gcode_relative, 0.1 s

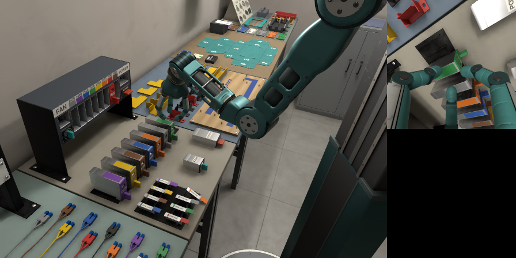R 400 -335 116, 12 -7 -99, -8 99 -8, 36, tips 0 -27 153, 23 13 152, -23 13 152. Base. Camera 395 551 684, -8 -81 -58, -100 4 7

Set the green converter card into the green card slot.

G91 G1 X0.0 Y0.0 Z-5.0 A0.2 B-0.1 C0.0 S36.5
